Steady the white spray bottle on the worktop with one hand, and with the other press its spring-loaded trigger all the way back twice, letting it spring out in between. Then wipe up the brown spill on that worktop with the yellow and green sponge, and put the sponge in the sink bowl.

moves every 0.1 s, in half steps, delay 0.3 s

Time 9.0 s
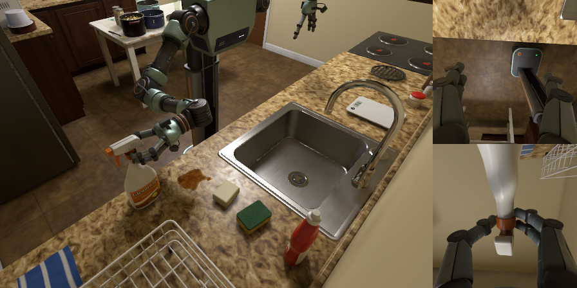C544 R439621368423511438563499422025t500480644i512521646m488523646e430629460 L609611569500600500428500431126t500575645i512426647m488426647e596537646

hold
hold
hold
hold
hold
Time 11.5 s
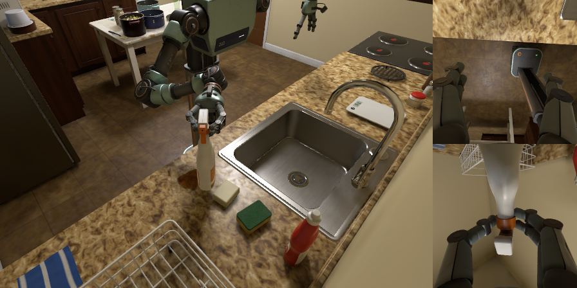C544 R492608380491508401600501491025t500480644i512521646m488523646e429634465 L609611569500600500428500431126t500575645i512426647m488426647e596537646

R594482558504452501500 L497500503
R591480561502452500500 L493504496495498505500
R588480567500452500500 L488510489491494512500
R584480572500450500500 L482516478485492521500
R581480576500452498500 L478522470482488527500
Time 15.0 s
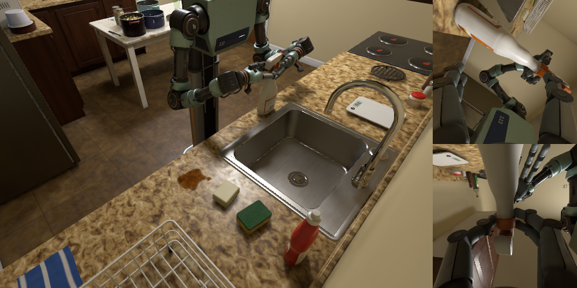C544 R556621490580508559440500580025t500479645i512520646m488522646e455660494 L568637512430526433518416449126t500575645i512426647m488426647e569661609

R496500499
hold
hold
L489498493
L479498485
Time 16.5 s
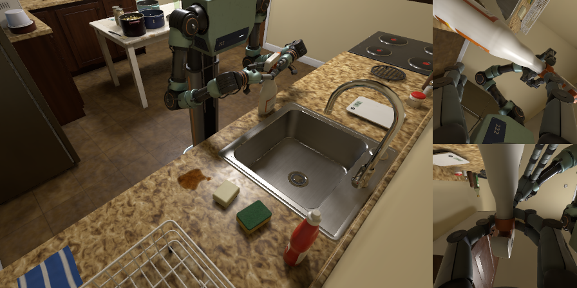C544 R555621488580508559441500581025t500478644i512519645m488521645e452658491 L560637507432522430523416451126t500576645i512426647m488426647e553664597

L506498510t500497501
L518498518
L527498526
L525500524t500496502
L516500518t500498501
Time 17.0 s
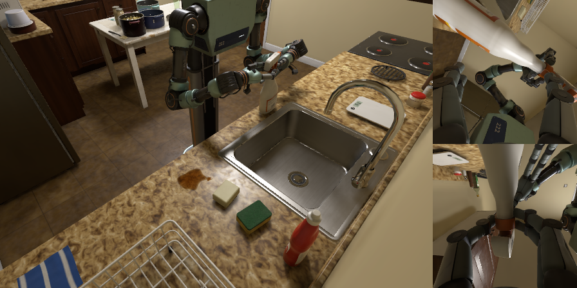C544 R555621489580507559441500580025t500479644i512520645m488521645e453659492 L561637508431523431522416451126t500577645i512426647m488426647e555663599

L500500502t500501500
L484498488
L474498478
L473498475
L472498477
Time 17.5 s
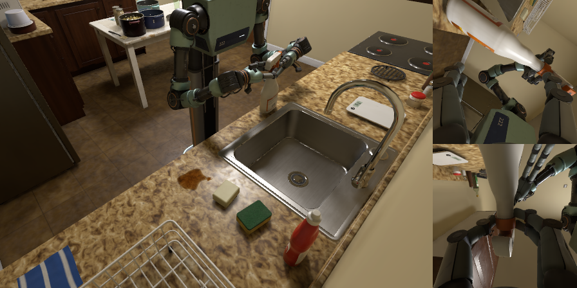C544 R556621490580507559440500580025t500479644i512520645m488522646e455659493 L565637512431525432519416449126t500575646i512426647m488426647e565662607

L476498480
L484498488
hold
L493496494
hold
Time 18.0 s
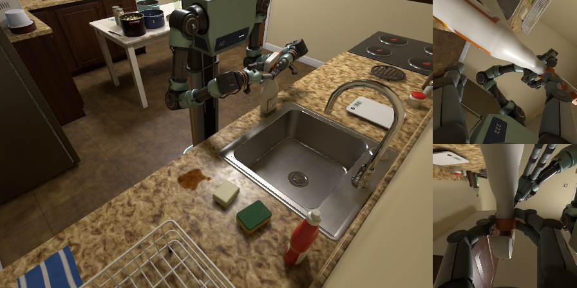C544 R555620488580507559441500580024t500479644i512520645m488521646e453659491 L560637507431523431521416450126t500575646i512426647m488426647e554664597

L495496497t500499500
L505496507
L516496520
L531498534
R505502505 L544498543
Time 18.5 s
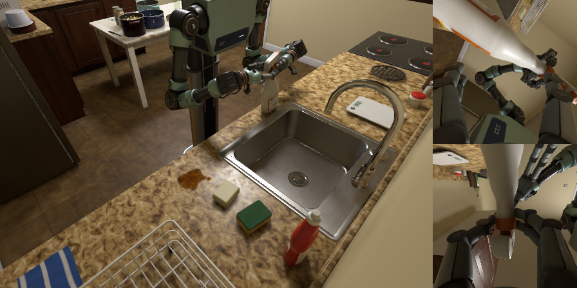C544 R555620488580507559441500580024t500479644i512520645m488521646e453659491 L560637507432523431522416451126t500576645i512426647m488426647e552664597

R502494502 L552494551
R498486502 L555488557
R496476501 L548486552
R495466503 L538486541
R497472503 L519492525
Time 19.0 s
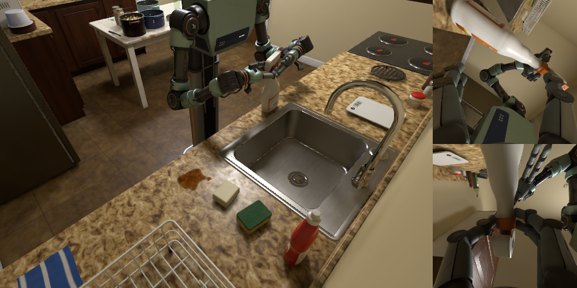C544 R556620489580508559440500580025t500479644i512520645m488522646e455659492 L570636516431525432519416449126t500575645i512426647m488426647e572659614

hold
R498494502
hold
hold
hold
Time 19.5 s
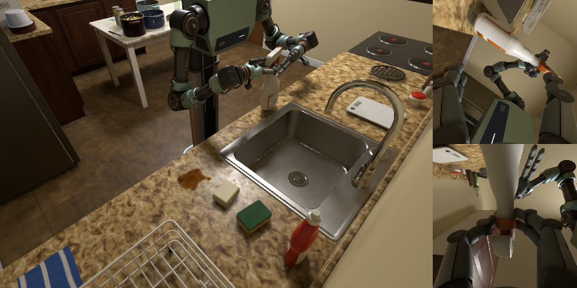C544 R556616489580508559440500580025t500479644i512521645m488522647e456659489 L577634523431526432519416449126t500575645i512426647m488426647e589645633

hold
L497498503
hold
hold
hold
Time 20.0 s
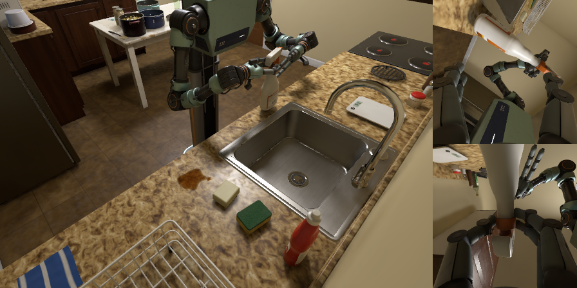C544 R556616489580508559440500580025t500479644i512521645m488522647e456658489 L577635523431526432519416449126t500575645i512426647m488426647e589645632

R505494495500506502500
R514492483497514503500
R527486463494528507500
R533480444492540508500t500525489m500478491
R535472428492552510500
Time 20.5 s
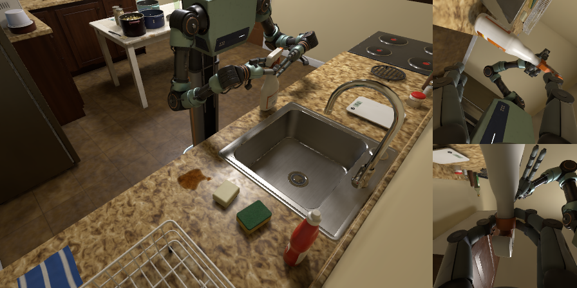C544 R557616488581509557443500582025t500479644i512521645m488522647e456659490 L577634523431526432519416449126t500575645i512426647m488426647e589645633

R527468414494556509500
R517464407497558505500
R504464400500560502500
R492466398500560500500
R482468396502560498500
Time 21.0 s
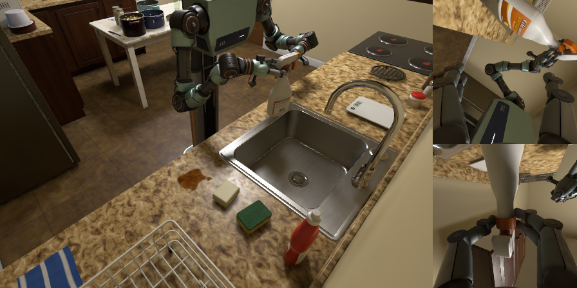C544 R565611470596519522478501598025t500479644i512521645m488522646e462658486 L577635523431526432519416449126t500575645i512426647m488426647e589645633

R472468395503558497500
R463472398503556497500
R455478400501554496500
R449482398501554496500
R444488403500550498500
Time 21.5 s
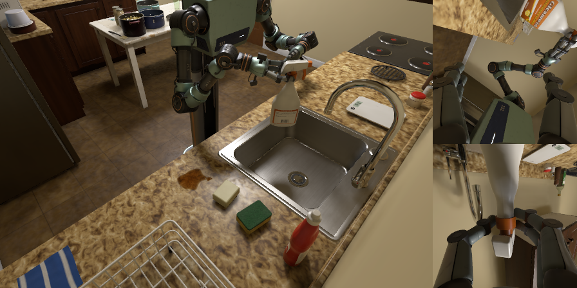C544 R563604442594519473528499596025t500479644i512521645m488522646e462655480 L577634523431526432519416449126t500575645i512426647m488426647e589645633

R437492406500550498500
R433496407498548498500
R430498411498546500500
R424502411498544502500
R421504415498544502500
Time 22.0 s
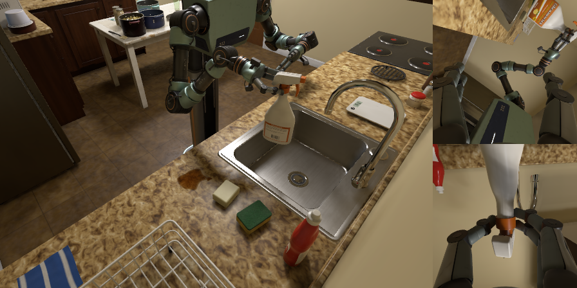C544 R549602416574517435566497575025t500479644i512520645m488522646e457651473 L577634523431526432519416449126t500575645i512426647m488426647e589645633

R417506420497542503500
R418504426499540504500
R413504429499540504500
R411504431497540503500
R408506434497542505500
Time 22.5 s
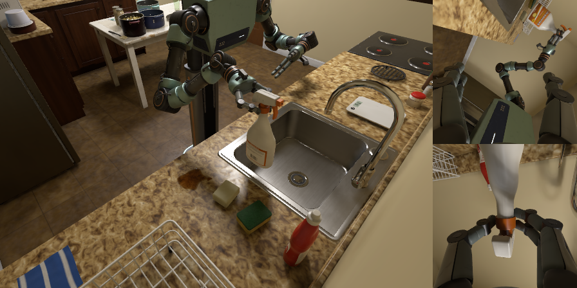C544 R529604393545517412589499545025t500479644i512521645m488522646e446644467 L577634523431526432519416449126t500575645i512426647m488426647e589645633

R405504440497540505500
R404502446497540503500
R399502449497542503500
R397500457497542503500
R394498460497544503500
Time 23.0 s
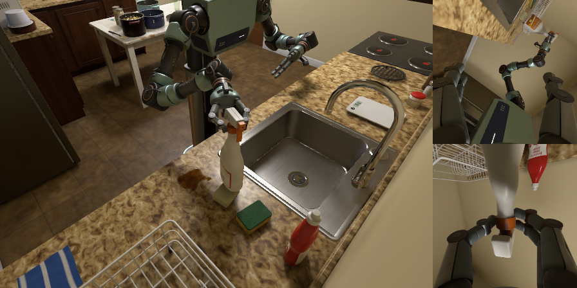C544 R506606375511516402599503512025t500479644i512521645m488522646e437636462 L577635523431526432519416449126t500575645i512426647m488426647e589645633

R392498468497544503500
R393500474498544502500
R389500483498546502500
R387502491498550502500
R389504502498552500500
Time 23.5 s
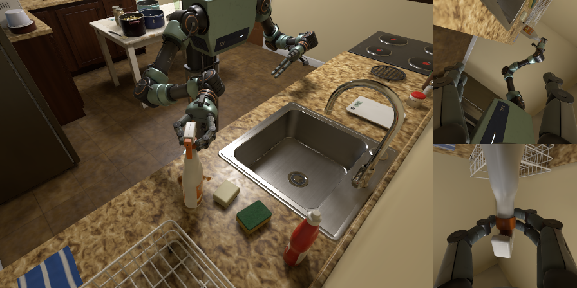C544 R479608363475515404597505475025t500479644i512521645m488522646e431629459 L576634523431526432519416449126t500575645i512426647m488426647e589645633

R391510511498554498500
R399518522499554496500
R413528530501552496500
R444534529501538496500
R471536520500522498500
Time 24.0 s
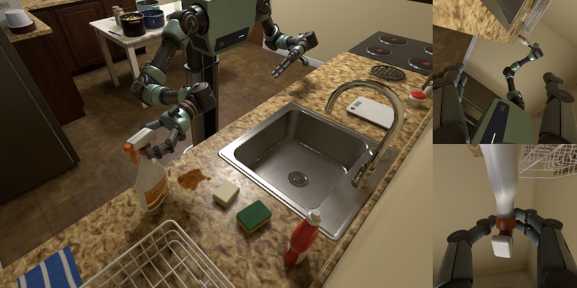C544 R449611362436514425576504436025t500479644i512521645m488522646e430625457 L576634523431526433519416449126t500575645i512426647m488426647e589645633

R491530512
R498522508
R501508506
hold
hold
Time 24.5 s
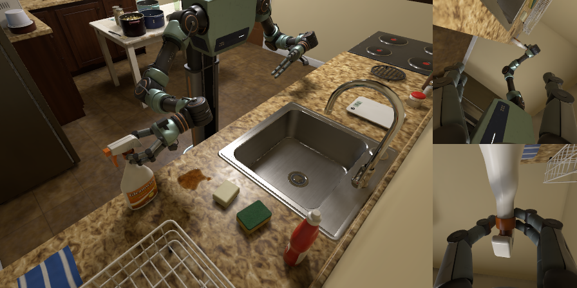C544 R438620366421516441560503420025t500479644i512520645m488522646e432628458 L576634523431526432519416449126t500575645i512426647m488426647e589645633

hold
R502502502t500519492i500485495m500483493
Rt500507498i500495499m500494498
Rt500499500i500501500m500501500
R499500504500502500500t500498500i500502500m500502500
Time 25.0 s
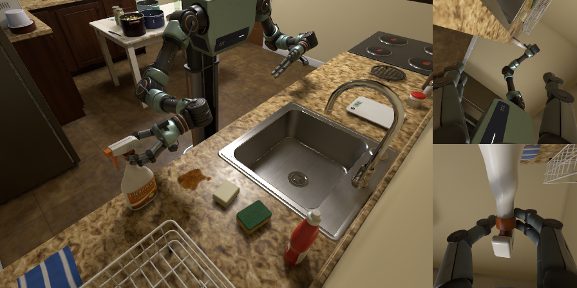C544 R438621366421516441560503420025t500479644i512521645m488522646e433629458 L576634523431526432519416449126t500575645i512426647m488426647e589645633

Rt500497500i500503500m500503500
R500500502t500497500i500504500m500504500
Rt500488501i500512501m500512500
Rt500479501i500518501m500517500
Rt500483501
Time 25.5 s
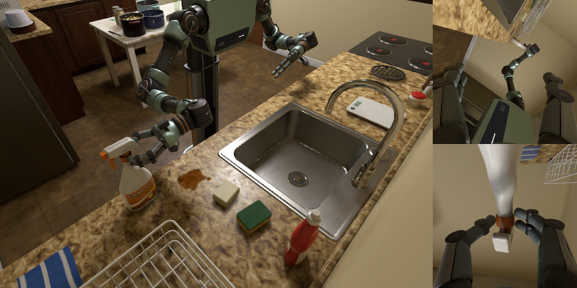C544 R438621366420516442559503419032t500476645i512523646m488525647e433629458 L576635523431526432519416449126t500575645i512426647m488426647e589645633

Rt500491500i500510500
hold
hold
R501496504t500496500i500504500m500505500
R511496513t500493500i500507500m500508500
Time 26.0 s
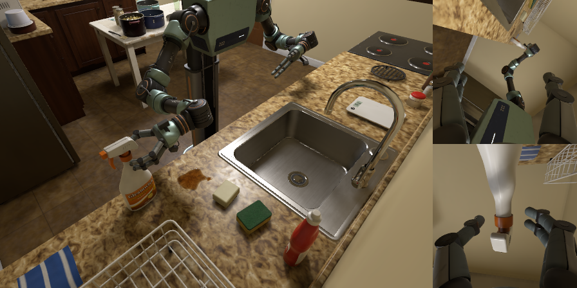C544 R438621366420516442559503419068t500456646i512542647m488542647e433630458 L576634523431526432519416449126t500575645i512426647m488426647e589645633

R527498525
R553500536502498500500
R574500543506496499500t500497500i500504500m500503500
R592504527515490497500t500489500i500511500m500511500
R597510499526484494500t500484500i500516500m500516500
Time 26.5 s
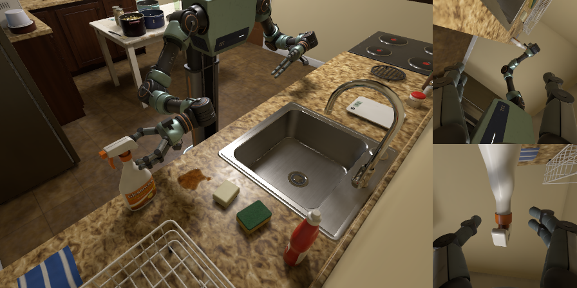C544 R442621369420516442559503420081t500450646i512548647m488549647e435631459 L576634523431526432519416449126t500575645i512426647m488426647e589645633

R593518468539476492500
R586522447545468492500t500492499
R577526439547460492500
R573528440549456492500
R569530446549452490500i500501500
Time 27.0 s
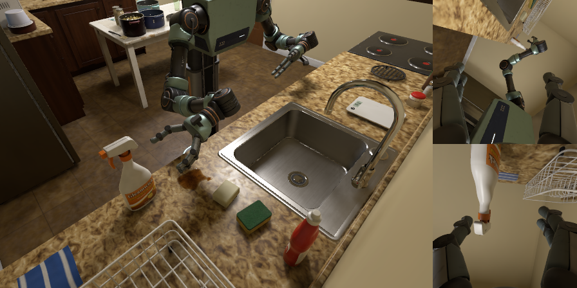C544 R466625369430533437570517431113t500435646i512564647m488565647e455640460 L577634523431526432519416449126t500575645i512426647m488426647e589645633

R565530455546452488500
R562530463544448487500
R560530468540446484500
R562530477537446482500
R565528486535446479500
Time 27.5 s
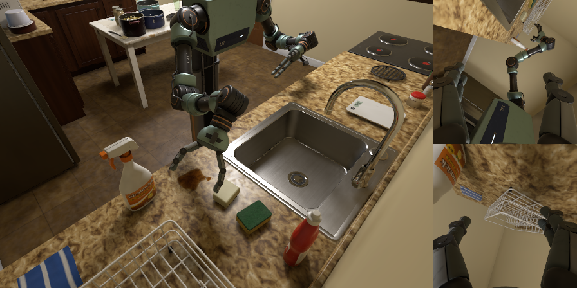C544 R485634355459565436591532474116t500432645i512566647m488566647e467632452 L577634523431526432519416449126t500575645i512426647m488426647e589645633

R571530495532444476500
R580532501528444476500
R588536511523452480500
R588536518515462487500
R572532518510474494500
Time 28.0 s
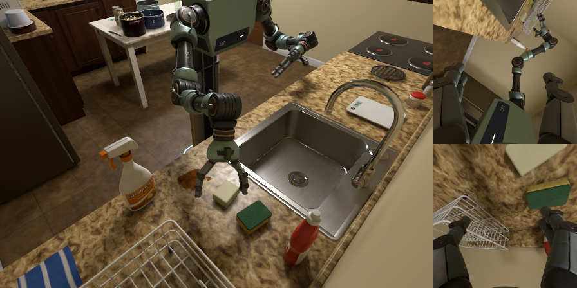C544 R503643350501587450594515529117t500432645i512566647m488566647e470623446 L577634523431526432519416449126t500575645i512426647m488426647e589645633

R548520515505484497500
R521506509
hold
R498498502
hold
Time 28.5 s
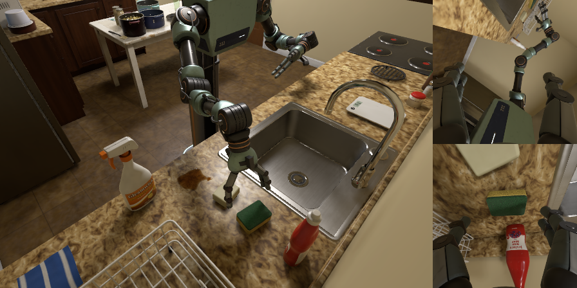C544 R522651354519591463584504553117t500432645i512566647m488566647e478619445 L577635523431526432519416449126t500575645i512426647m488426647e589645633

R500500502 L500500502
R500508498
R502522492
R503542484
R507558477t500506501i500496500m500496500
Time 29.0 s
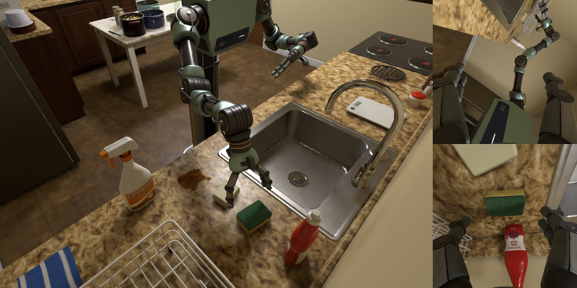C544 R522651354520591463584504553117t500432645i512566647m488566647e478619445 L577635523431526432519416449126t500575645i512426647m488426647e589645633

R509560477498500500500
R509554479t500505500i500496500m500496500
R505540485t500501500i500499500m500499500
R504524491t500505501i500496501m500496501
R500510498t500499500i500499500m500499500
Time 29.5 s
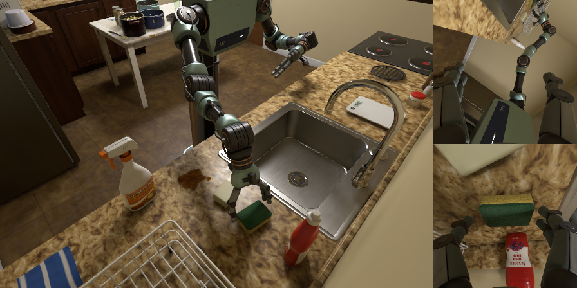C544 R524664348520591463584504553108t500437646i512562647m488562647e482616445 L577635523431526432519416449126t500575645i512426647m488426647e589645633

Rt500505501i500495501m500495501
Rt500499499i500500499m500500499
R497498503t500504500i500498500m500498500
Rt500500499i500499499m500499499
Rt500509500i500491500m500491500
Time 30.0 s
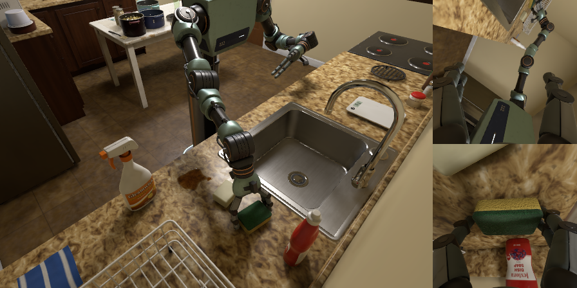C544 R525669346520590462584504553101t500441646i512559647m488559647e486611443 L577635523431526432519416449126t500575645i512426647m488426647e589645633

Rt500510500i500489500m500489500
Rt500509500i500489500m500488500
Rt500507500i500490500m500495500
Rt500507500i500495500m500495500
Rt500495500i500495500m500495500
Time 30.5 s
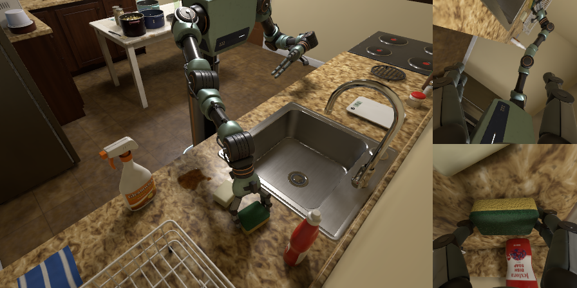C544 R524669346520590462585504553087t500447646i512552647m488551647e486611443 L577635523431526432519416449126t500575645i512426647m488426647e589645633

hold
Ri500495500m500495500
Rt500507500i500498500m500498500
Rt500515500i500494500m500494500
Rt500521500i500489500m500489500
